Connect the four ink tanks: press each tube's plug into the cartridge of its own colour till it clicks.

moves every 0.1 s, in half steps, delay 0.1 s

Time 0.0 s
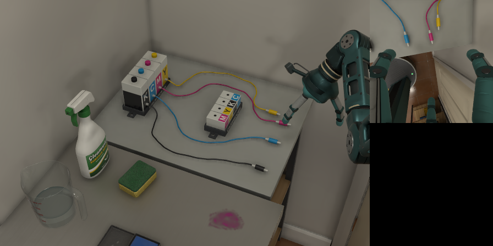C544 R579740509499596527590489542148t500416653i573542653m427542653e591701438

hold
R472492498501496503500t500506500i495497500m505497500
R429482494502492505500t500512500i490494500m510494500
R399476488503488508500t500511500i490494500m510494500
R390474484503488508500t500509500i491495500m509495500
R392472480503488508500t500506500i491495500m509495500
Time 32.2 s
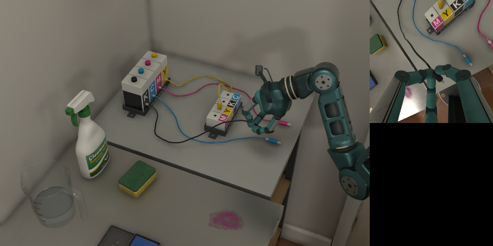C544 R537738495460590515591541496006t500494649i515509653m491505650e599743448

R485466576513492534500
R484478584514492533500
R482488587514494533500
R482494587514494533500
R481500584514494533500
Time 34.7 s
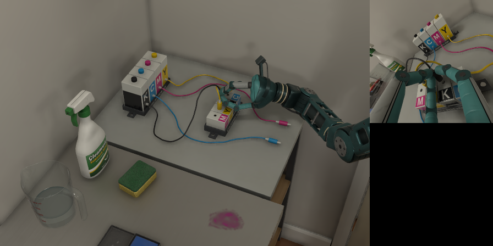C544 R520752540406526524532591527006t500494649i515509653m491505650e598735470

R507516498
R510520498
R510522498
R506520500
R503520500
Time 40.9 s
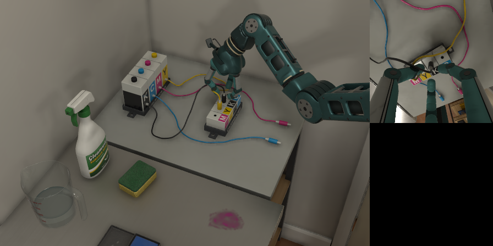C544 R522747540496600506600504506033t500474652i521512652m479512653e575714486

R530428471523502522500
R546442458522504524500t500503500
R561478444516504521500
R567512436510506516500
R567540436505506512500
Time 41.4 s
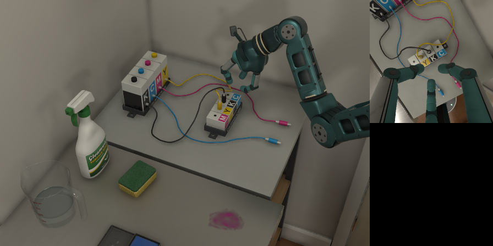C544 R532734530477594525597522505032t500475652i521512652m480512652e584727477

R563552441504506511500t500501500
R562560442501506511500
R561562444499506510500
R559562445501506508500
R555562447501504508500
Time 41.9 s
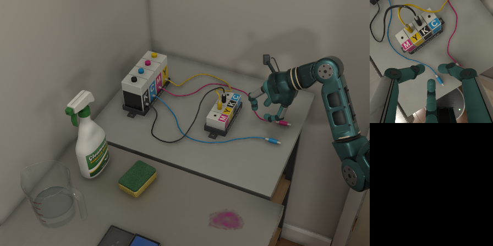C544 R548748514469591529595533501031t500476652i521512652m480512652e601742453

R551558452499504507500
R543552458498504506500
R531540469499504504500
R522528480
R513516490
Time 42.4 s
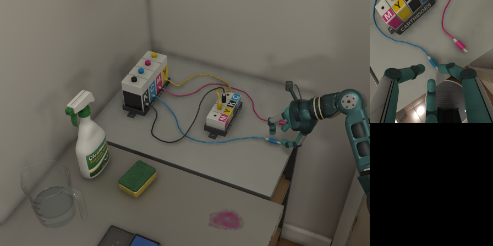C544 R560761503464588530592538497031t500476652i521512652m480512652e611746430

hold
hold
hold
R488500508491500489500
R479502516480500478500
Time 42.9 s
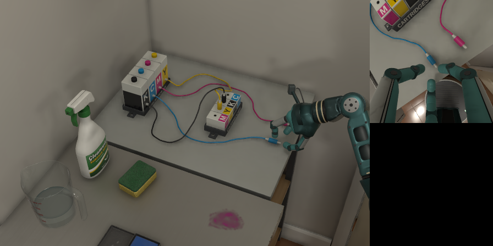C544 R561762503465589529593537497031t500476652i521512652m480512652e612746427

R473504519476500472500
R475508521475500471500
R473514519475500471500
R475520518476500472500
R481528513482498477500
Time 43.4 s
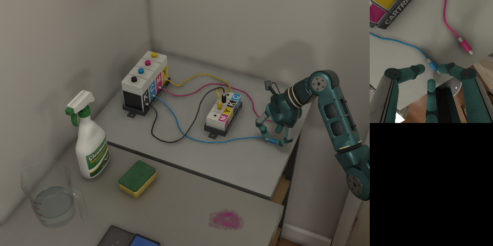C544 R554765507490599508599511492031t500476652i521512652m480512652e603744447

R487532510487498484500
R492528506494500492500
R496522502
R500512500
R501508498500500500500
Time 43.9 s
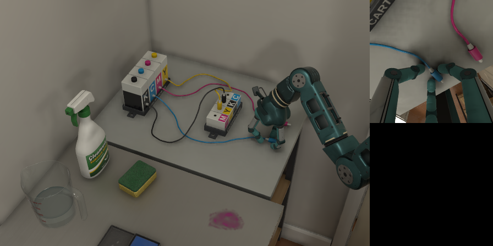C544 R552771509500600500600500491031t500476652i521512652m480512652e598741454

Ri500500501m499501501
hold
Rt500501501i499499501m501499501
Rt500504501i496498501m503498501
Ri496498500
Rt500506500i495497500m505497500
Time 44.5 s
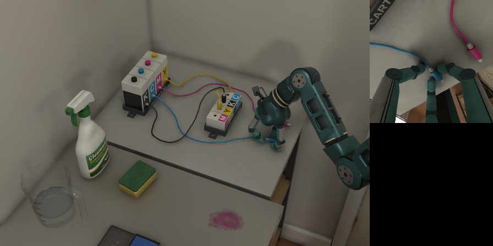C544 R552771509500600500600500491029t500477653i520512653m481511653e598741454

Rt500506500i495497500m505497500
Rt500506500i495497500m505497500
Rt500506500i495497500m505497500
Rt500507499i499500499m501500499
Rt500507497i492495496m507496496
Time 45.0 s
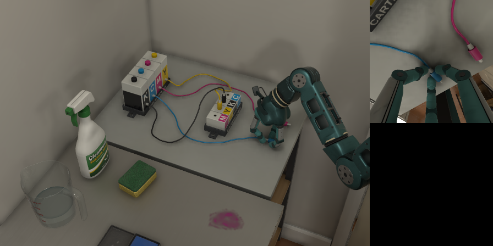C544 R552771509499600501600501492017t500484653i515509653m486508653e598741454

Rt500511494i485492492m514492492
Rt500514492i480489489m518490490
Rt500512494
hold
hold
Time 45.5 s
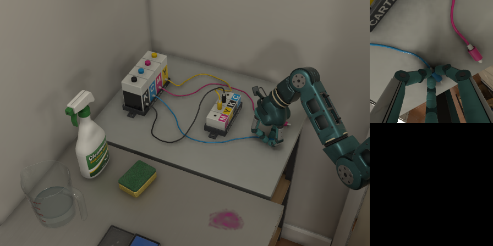C544 R552771509500600501600500492008t500492650i515508652m490506651e598741454

R503484497500500506500
R503458500502498513500
R500426506506496521500
R498408509508496528500
R493404515513496532500
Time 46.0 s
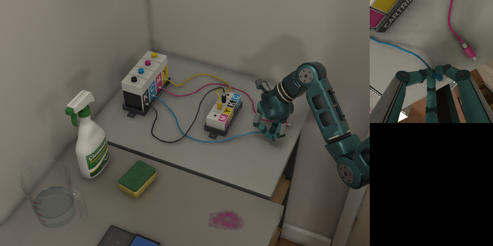C544 R552763509491600503599509493006t500494650i515509653m492505650e599741455

R488412521511496533500
R482422527511496533500
R479434532513496534500
R475446536513494534500
R474456541513494534500
